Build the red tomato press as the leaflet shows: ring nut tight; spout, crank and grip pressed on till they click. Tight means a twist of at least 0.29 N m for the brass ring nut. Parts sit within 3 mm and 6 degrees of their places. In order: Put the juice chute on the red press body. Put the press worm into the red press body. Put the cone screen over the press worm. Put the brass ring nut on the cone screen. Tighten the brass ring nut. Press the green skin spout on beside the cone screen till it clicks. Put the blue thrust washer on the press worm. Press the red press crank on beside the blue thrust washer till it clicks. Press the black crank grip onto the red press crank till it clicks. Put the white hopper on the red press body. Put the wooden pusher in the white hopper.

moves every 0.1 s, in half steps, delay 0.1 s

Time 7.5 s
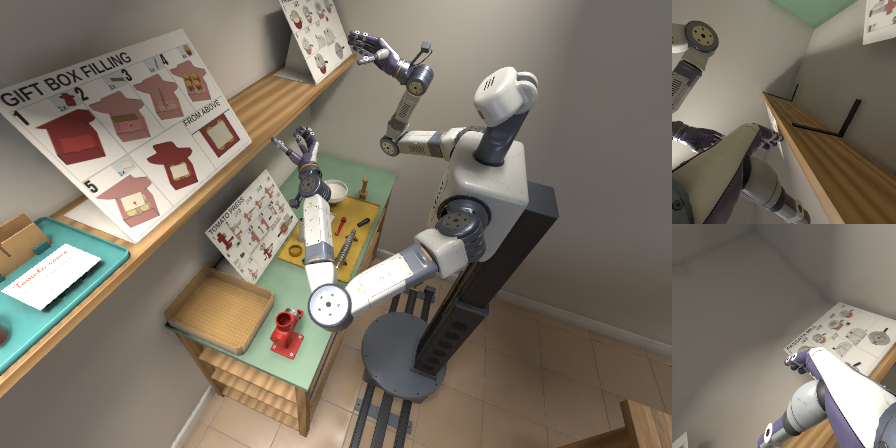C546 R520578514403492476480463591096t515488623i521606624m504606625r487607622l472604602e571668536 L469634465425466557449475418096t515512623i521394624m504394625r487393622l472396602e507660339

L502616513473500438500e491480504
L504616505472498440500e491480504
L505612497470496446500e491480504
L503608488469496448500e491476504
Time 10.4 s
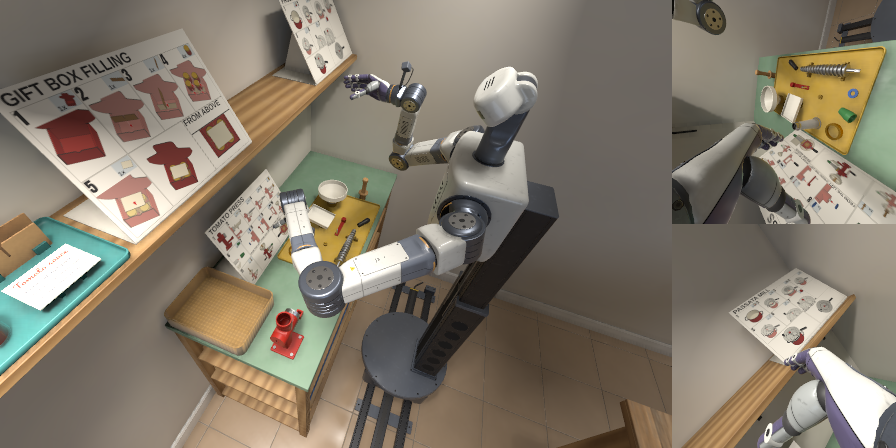C546 R518617525403523489487492599096t515488623i521606624m504606625r487607622l472604602e586686532 L469702448445581521438478424096t515512623i521394624m504394625r487393622l472396602e502649344

R492612530487516468500e542536491
R492610530489516468500e542532491
R492608530491514467500e538528491
R492608530491514467500e536522492
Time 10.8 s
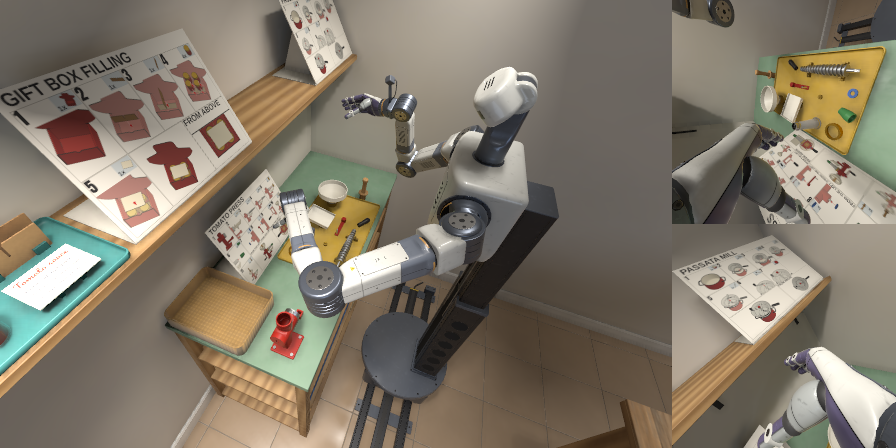C546 R517639531410542496496503600096t515488623i521606624m504606625r487607622l472604602e594693530 L469702448445581521438478424096t515512623i521394624m504394625r487393622l472396602e502649344

R492610530491516467500e533520491
R492610530491516467500e529518491
R490610531491516467500e523516491
R490610531491516467500e518514491
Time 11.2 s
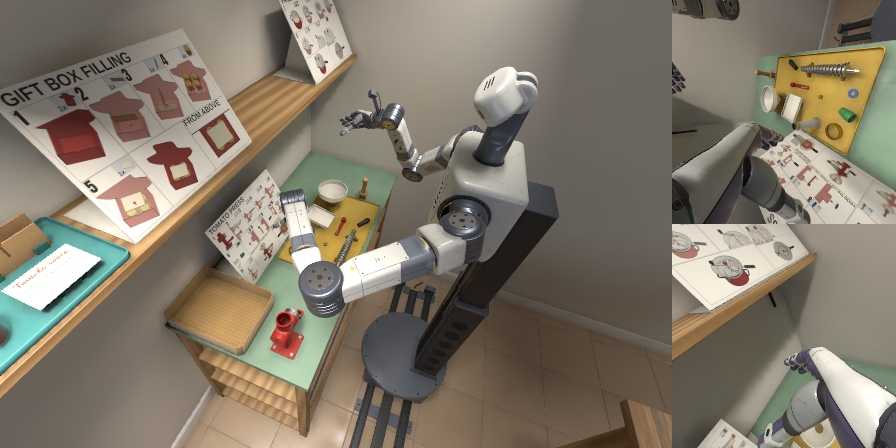C546 R516661537421561501507509599096t515488623i521606624m504606625r487607622l472604602e600697529 L469702448445581521438478424096t515512623i521394624m504394625r487393622l472396602e502649344

R490612531491516467500e514512491
R490610531493516466500e509510491
R490610531493514468500e505508491
R490610531495514467500e500506491
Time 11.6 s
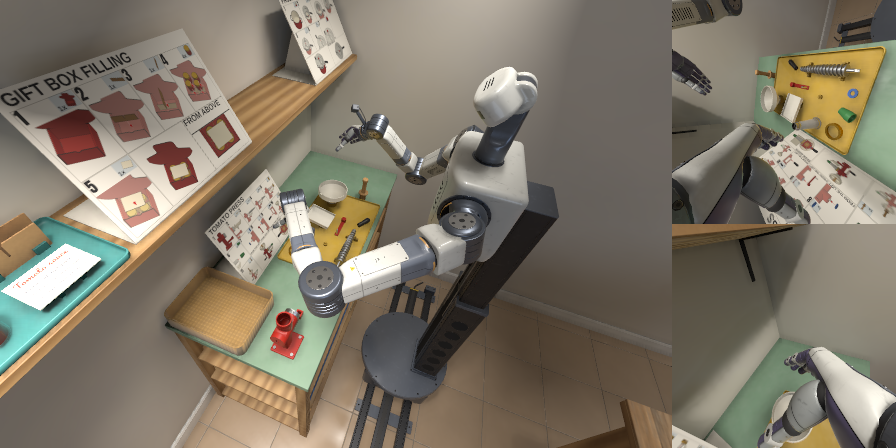C546 R515683544436577504520511597096t515488623i521606624m504606625r487607622l472604602e602699527 L469702448445581521438478424096t515512623i521394624m504394625r487393622l472396602e502649344

R490612531497514466500e494506492
R490610529499512465500e487504491
R490610529499512465500e482502491
R488610530501512464500e477500489
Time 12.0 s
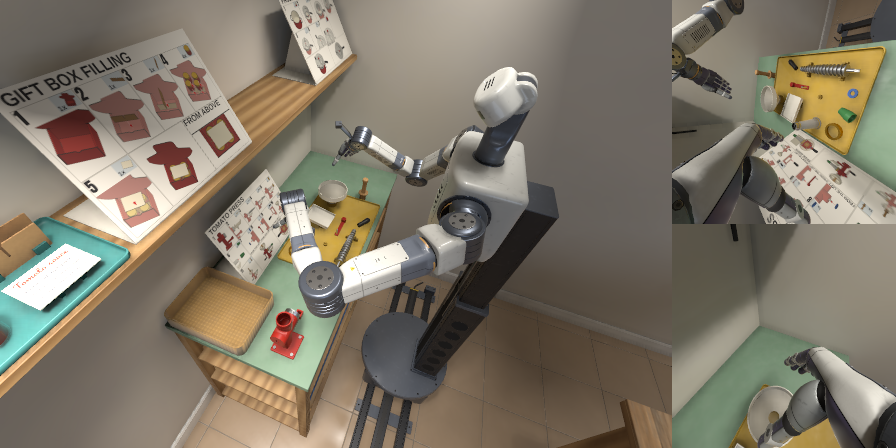C546 R514705550456589507530507595096t515488623i521606624m504606625r487607622l472604602e600699525 L469702448445581521438478424096t515512623i521394624m504394625r487393622l472396602e502649344

R489612532502512466500e470498488
R490608529502510468500e464496486
R491588524501508473500
R494562516501506479500
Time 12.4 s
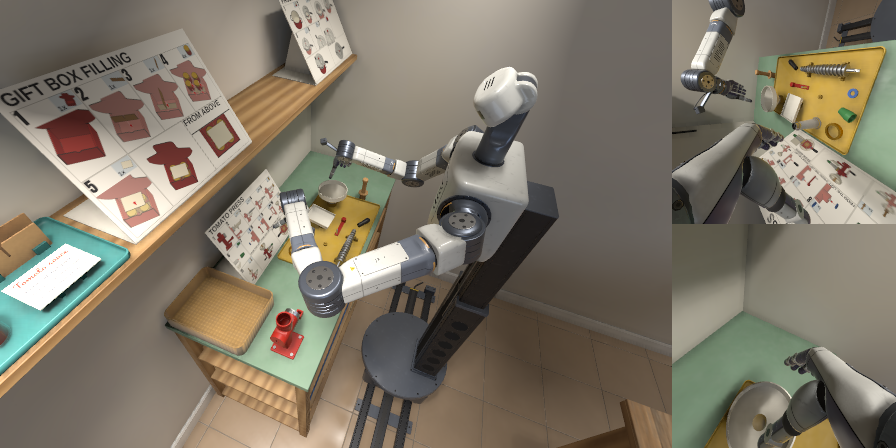C546 R513727556478597510538499592096t515488623i521606624m504606625r487607622l472604602e594699523 L469702448445581521438478424096t515512623i521394624m504394625r487393622l472396602e502649344

R497530508
hold
hold
hold
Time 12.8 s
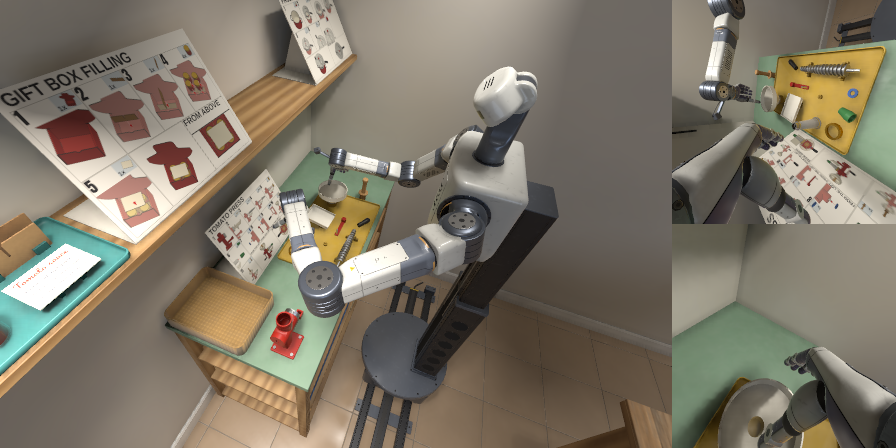C546 R512732557484598511540496592096t515488623i521606624m504606625r487607622l472604602e592699522 L469702448445581521438478424096t515512623i521394624m504394625r487393622l472396602e502649344

hold
B500503500
B500513500
B500527500
